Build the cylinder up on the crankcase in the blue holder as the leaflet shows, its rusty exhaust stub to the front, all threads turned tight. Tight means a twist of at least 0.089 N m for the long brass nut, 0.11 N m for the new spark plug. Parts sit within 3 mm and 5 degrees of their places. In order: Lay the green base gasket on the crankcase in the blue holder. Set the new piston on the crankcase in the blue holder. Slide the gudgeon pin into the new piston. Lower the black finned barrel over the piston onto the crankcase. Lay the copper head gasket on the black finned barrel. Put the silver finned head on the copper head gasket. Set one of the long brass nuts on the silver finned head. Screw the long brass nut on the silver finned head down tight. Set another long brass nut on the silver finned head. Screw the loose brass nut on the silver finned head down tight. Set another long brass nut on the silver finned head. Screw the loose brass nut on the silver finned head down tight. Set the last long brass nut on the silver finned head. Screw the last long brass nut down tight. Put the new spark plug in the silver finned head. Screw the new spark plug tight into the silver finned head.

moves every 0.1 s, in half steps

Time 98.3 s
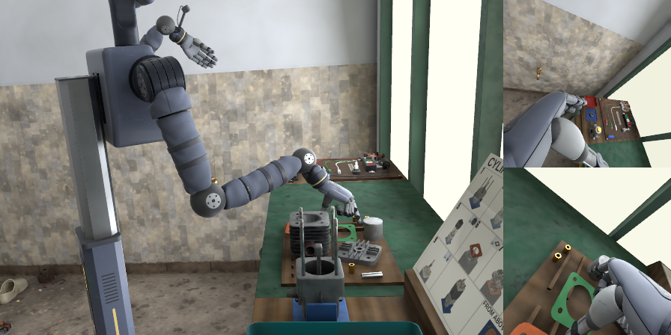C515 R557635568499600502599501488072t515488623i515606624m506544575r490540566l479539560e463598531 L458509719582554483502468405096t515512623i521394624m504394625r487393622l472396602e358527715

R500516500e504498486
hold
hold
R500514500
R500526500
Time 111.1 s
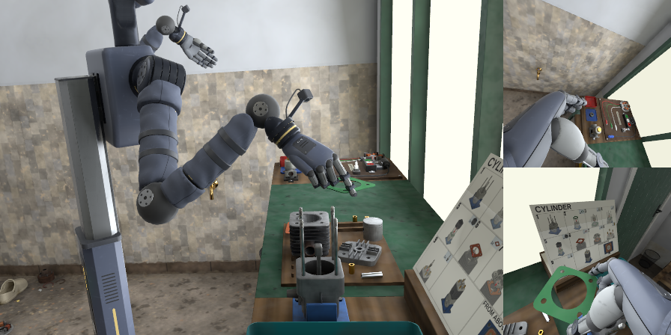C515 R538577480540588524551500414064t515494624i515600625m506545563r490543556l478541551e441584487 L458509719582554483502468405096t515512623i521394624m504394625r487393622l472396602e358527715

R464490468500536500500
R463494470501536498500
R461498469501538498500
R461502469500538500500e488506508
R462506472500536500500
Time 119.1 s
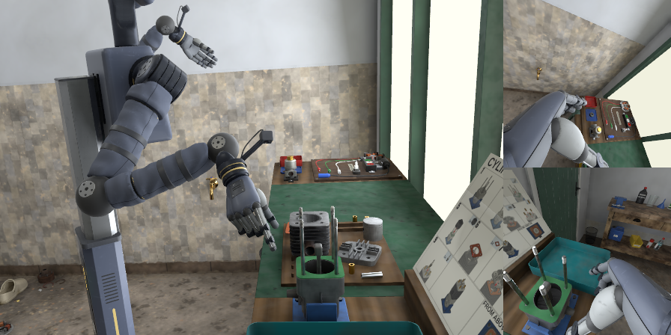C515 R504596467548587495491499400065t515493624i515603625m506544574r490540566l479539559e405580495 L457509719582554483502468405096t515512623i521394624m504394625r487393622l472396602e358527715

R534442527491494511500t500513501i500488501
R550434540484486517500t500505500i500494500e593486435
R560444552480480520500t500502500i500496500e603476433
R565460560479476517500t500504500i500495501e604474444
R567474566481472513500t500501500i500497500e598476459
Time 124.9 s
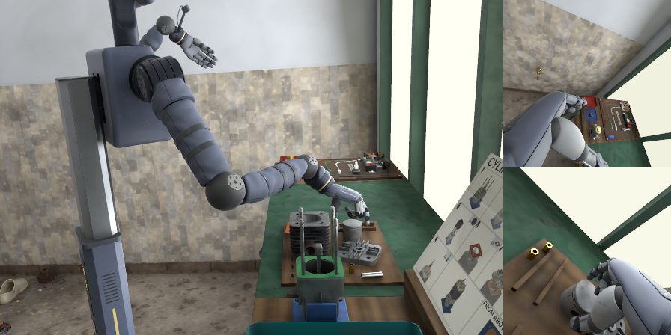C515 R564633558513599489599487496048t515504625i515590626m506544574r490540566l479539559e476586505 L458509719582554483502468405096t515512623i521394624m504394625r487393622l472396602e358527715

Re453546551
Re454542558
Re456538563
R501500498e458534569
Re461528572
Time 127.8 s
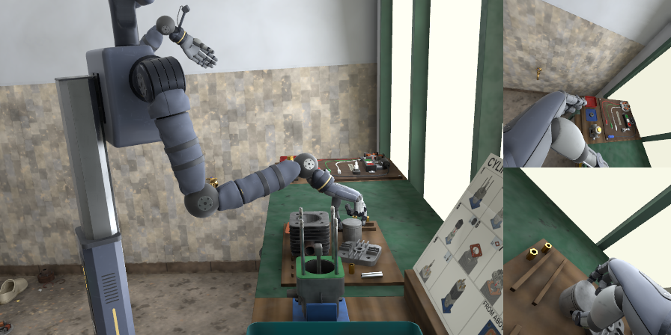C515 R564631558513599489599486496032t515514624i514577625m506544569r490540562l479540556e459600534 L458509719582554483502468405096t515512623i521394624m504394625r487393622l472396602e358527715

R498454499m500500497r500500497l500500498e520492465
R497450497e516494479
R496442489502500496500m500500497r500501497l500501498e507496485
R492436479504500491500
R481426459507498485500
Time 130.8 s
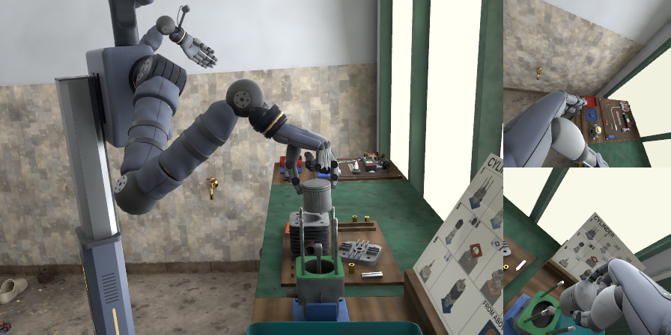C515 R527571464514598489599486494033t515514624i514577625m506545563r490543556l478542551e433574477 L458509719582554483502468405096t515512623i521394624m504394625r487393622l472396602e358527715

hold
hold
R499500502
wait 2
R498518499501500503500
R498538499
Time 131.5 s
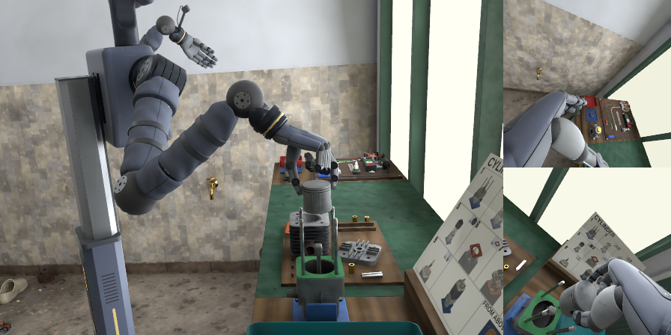C515 R527573464513599489599486494033t515514624i514578625m506545563r490543556l478542551e433574478 L458509719582554483502468405096t515512623i521394624m504394625r487393622l472396602e358527715

R500552500
R500556500
R500552500
R499546502
R499538502
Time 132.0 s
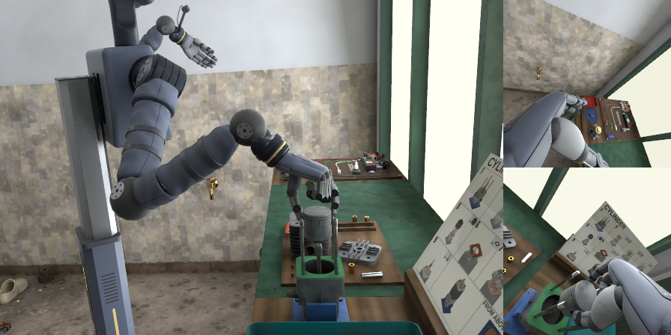C515 R527587464512599489599487494033t515514624i514578625m506545563r490543556l478542551e428579483 L458509719582554483502468405096t515512623i521394624m504394625r487393622l472396602e358527715

R498532499
R500528500
R500528500
R500528500
R500528500
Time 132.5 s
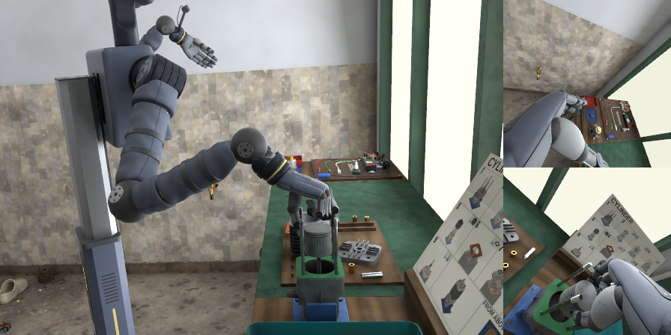C515 R527596464512599489599487494033t515514624i514577625m506545563r490543556l478542551e426582487 L458509719582554483502468405096t515512623i521394624m504394625r487393622l472396602e358527715

R499528502
R499522502
R498512499
hold
hold
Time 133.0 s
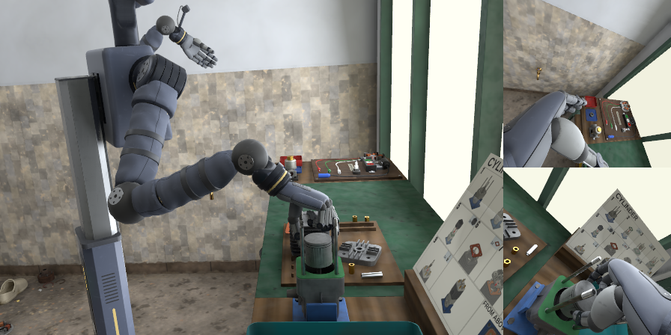C515 R527601464512599489599487494033t514514624i514578625m506545563r490543556l478542551e425583488 L458509719582554483502468405096t515512623i521394624m504394625r487393622l472396602e358527715

hold
Rt500515498i502485498
R499500502t500499500i500499500
Rt500498500i500501500
Rt501498500i500502500
Rt501497500i500503500
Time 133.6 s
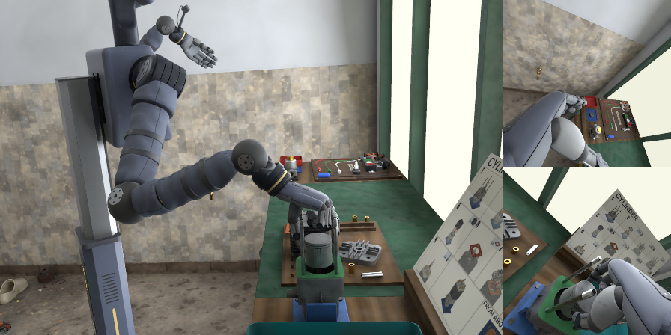C515 R527601464512599489599487494037t514511624i514581625m506545563r490543556l478542551e425583489 L458509719582554483502468405096t515512623i521394624m504394625r487393622l472396602e358527715

Rt500493500i500507500m500499503r500499502l500499502
Rt500494500i500508500m500500506r500500504l500498504
Rt500497500i500504500m500500506r500499503l500499503
Ri501501500m500500506r500497504l501498503
Rm500499505r500498504l501498503
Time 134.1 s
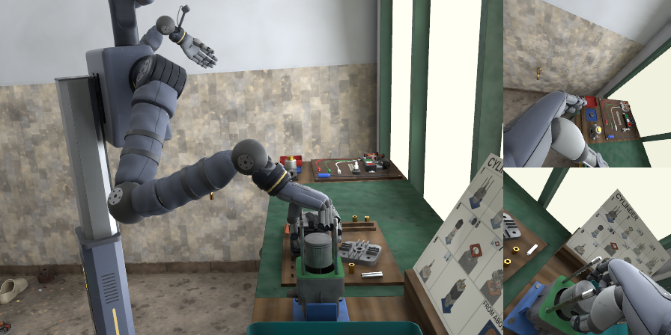C515 R527601464512599489599487494046t515505624i515587625m506544571r490540561l478539556e425583489 L458509719582554483502468405096t515512623i521394624m504394625r487393622l472396602e358527715

R501490498t500501500m500499504r500498504l501499503
R501472498r500500502
R500454500r500500502l500500501
R500444500r500500502l500500501
R500438500r500500502
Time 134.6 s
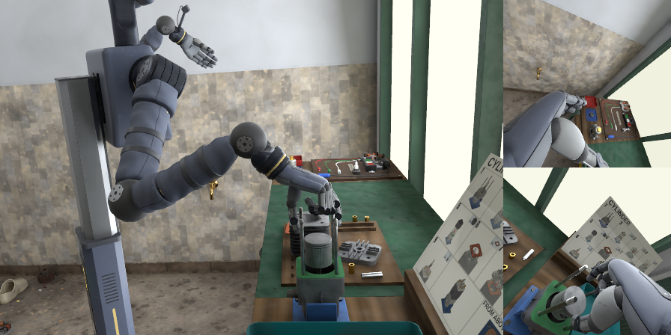C515 R527590464512599489599487493044t515506624i515587625m506543574r490540565l478538559e427581485 L458509719582554483502468405096t515512623i521394624m504394625r487393622l472396602e358527715

R500438500l500501501
R500446500
R500460500
R500476500
hold
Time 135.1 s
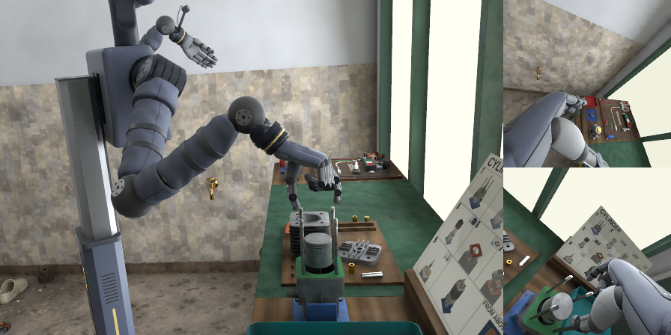C515 R527579464513599489599487494044t515506624i515587625m506543574r490540566l478539559e430577480 L458509719582554483502468405096t515512623i521394624m504394625r487393622l472396602e358527715

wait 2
Ri500501500
Rt501496501i500505501
Rt500489500i500512500
Rt500485499i500515498
Rt500487498i500512498
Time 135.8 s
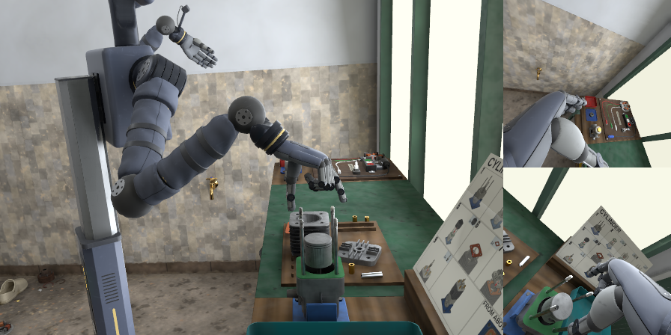C515 R527580464512599489599487494065t515493624i515602625m506543574r490540566l478539559e430577480 L458509719582554483502468405096t515512623i521394624m504394625r487393622l472396602e358527715

hold
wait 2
Rt500499500
hold
hold
R504480502500502500500t500506502i500488502
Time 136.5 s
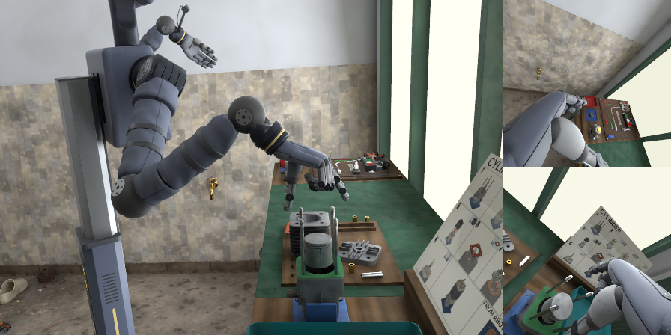C515 R527579464512599489599487493072t515488623i515605624m506543574r490540566l478539559e430577480 L458509719582554483502468405096t515512623i521394624m504394625r487393622l472396602e358527715

R509460504499504497500t500512501i500482498
R520446509496512489500t500512501i500484496
R529444513497524483500t500510499i500487486
R533462519498528481500t500508495i501489485
R532486521500530480500t500511489i501490489
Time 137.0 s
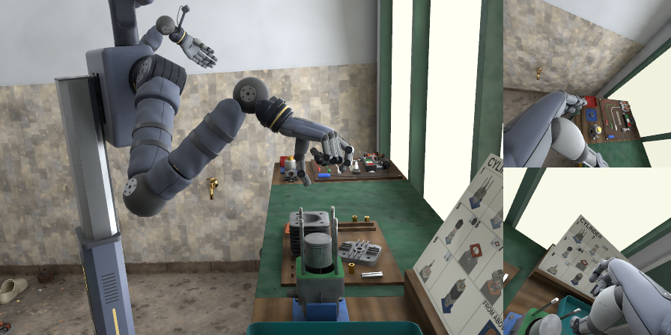C515 R534567468522596484594475476040t515506622i516578610m506543574r490540566l478539559e437576479 L458509719582554483502468405096t515512623i521394624m504394625r487393622l472396602e358527715

R532506521500530480500t501512484i502490496e512524523
R531520523502530481500t501511487i501494499e509528528
R529532522504530482500t501510493i501495500
R529538524506530483500t500509497i500497500
R530544525507530484500t499500499i500497499
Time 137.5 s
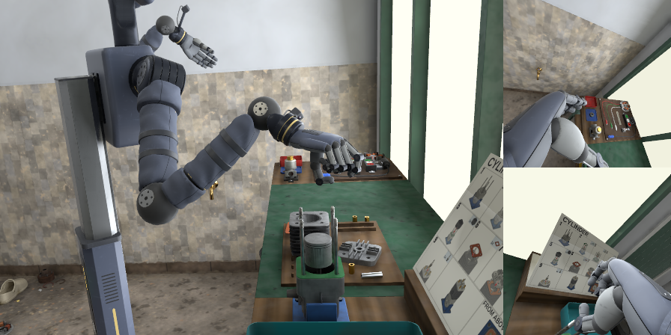C515 R542574473533592479578461450018t516523607i517569608m506543574r490540566l478539559e441584488 L458509719582554483502468405096t515512623i521394624m504394625r487393622l472396602e358527715

R530550525509530484500t500503498i501492497m500500498r500501498l501500498
R529556524510532487500t501501500i500499500m500500501r500501500l501500500
R529560524511532490500t501504500m500500501r500500501
R528562526515530491500t501501500i500501501r500500501l500500501
R528564526517530492500t500506498i501494498m500500498r500500498l500500498e527526565
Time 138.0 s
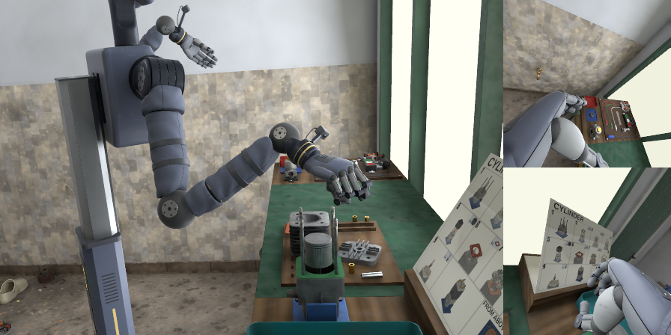C515 R551590480537591480555462426015t517525606i518566607m506543574r490540566l479539559e448595506 L458509719582554483502468405096t515512623i521394624m504394625r487393622l472396602e358527715

R528568526518530495500t500501500i500501500m500501500r499500500l500500501e528520563
R526572525519530498500m500500501r500500501l500500501e530518564
R525576527521528498500r500500501e530514564
R524580529521528498500e530510560
R522582530522528499500e526502538
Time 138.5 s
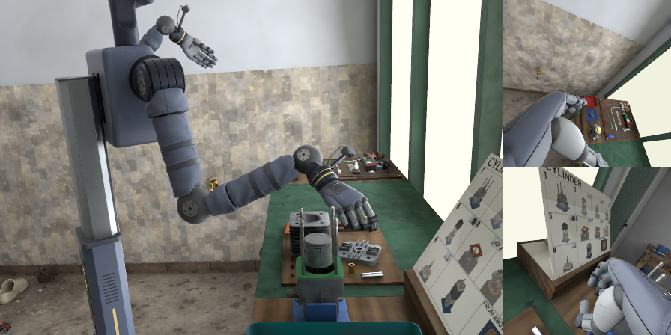C515 R558611488535593488531477408014t517526606i517567607m506543575r490540566l479539560e456599523 L458509719582554483502468405096t515512623i521394624m504394625r487393622l472396602e358527715

R520584529524526500500e523498522
R515586529524526500500e521498512
R512588532522526499500e519498511
R506580531521524498500e514498513
R498568528516520499500e507498503
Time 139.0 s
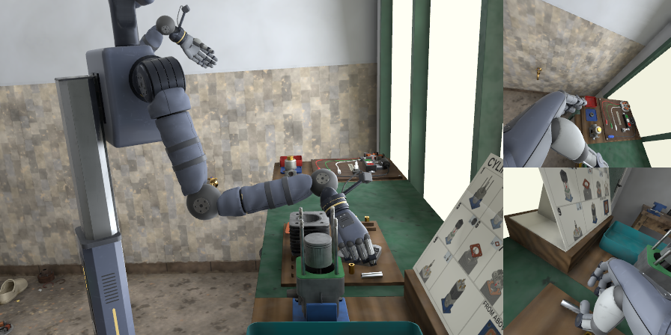C515 R561634497534594499508497400014t517526606i517567607m506543575r490540566l479539560e461599527 L458509719582554483502468405096t515512623i521394624m504394625r487393622l472396602e358527715

R495550522509512500500e502500501
R492530512504506500500e498502504
R495514506
hold
R500500500502500501500
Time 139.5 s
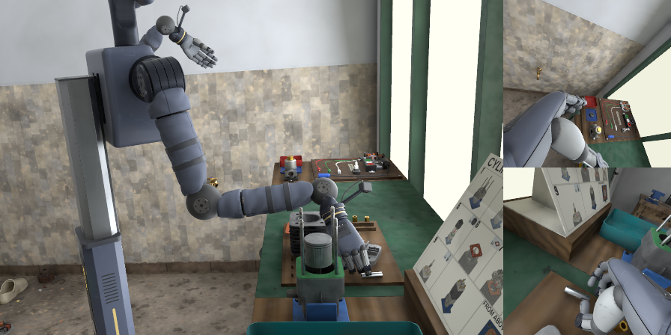C515 R560640500534594501504500400014t517526606i517567607m506543575r490540566l479539560e461599528 L458509719582554483502468405096t515512623i521394624m504394625r487393622l472396602e358527715

hold
hold
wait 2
R500508500498496499500
R500516500498492499500
R501522498500490500500
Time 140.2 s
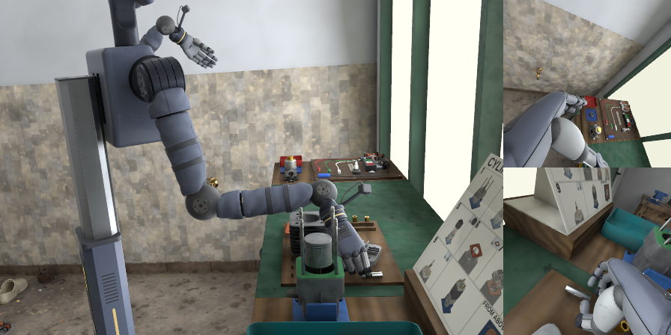C515 R560642500534594502506500400014t517526606i517567607m506543575r490540566l479539560e461599527 L458509719582554483502468405096t515512623i521394624m504394625r487393622l472396602e358527715

R499520497500492500500
R498518499
R500514500
R502508501
hold
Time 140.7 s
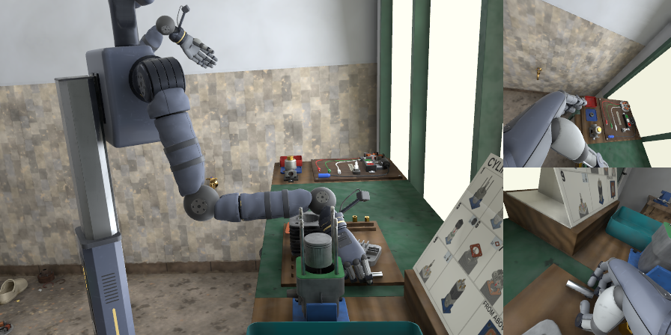C515 R560646500534594503510500400014t517526606i517567607m506543575r490540566l479539560e460599527 L458509719582554483502468405096t515512623i521394624m504394625r487393622l472396602e358527715

R500500500
hold
Rt500504500i500496500
hold
Rt500504500i500495500
Rt500503500i500495500
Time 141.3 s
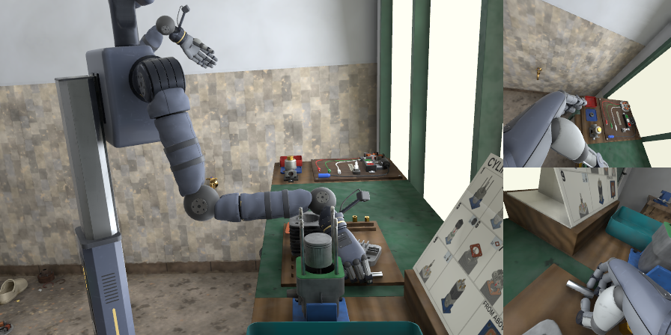C515 R560646500534594503510499400008t517530606i518563608m506543575r490540566l479539560e460599527 L458509719582554483502468405096t515512623i521394624m504394625r487393622l472396602e358527715

hold
Rt500502500i500495500
Rt501502500i501495500
Ri500500501
Rt500502498i500498498m500500499r500500499l500500499
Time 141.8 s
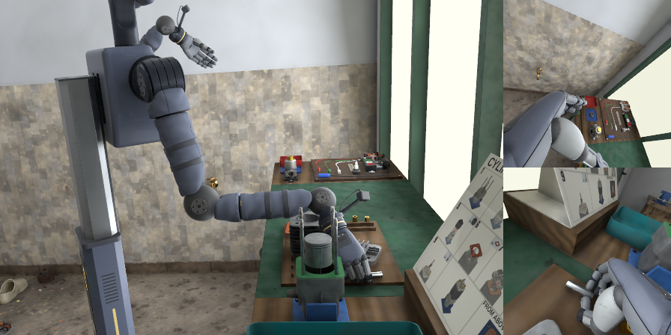C515 R560646500534594503510500400004t518532606i518559609m506543575r490540566l479539560e460599527 L458509719582554483502468405096t515512623i521394624m504394625r487393622l472396602e358527715

Rt500505497i501494496m500500497r500500497l500500497
Rt501507496i502491495l501500497
Rm500500497r500500497
R500498500t501508497i502491496m500500497r500500497l501501498
R500488500m500500497l501501498
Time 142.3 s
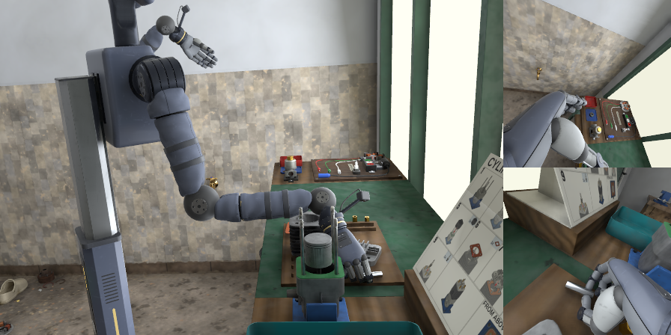C515 R560646500534594503510500400002t518534606i519558608m507543570r490540562l479540556e460599527 L458509719582554483502468405096t515512623i521394624m504394625r487393622l472396602e358527715

R500478500m500500497r500500497l500500498
R498474499m500500497l500500498
R498468499m500500497r500501497l500500498
R495450498
R492430494m500500497r500501498l500501498
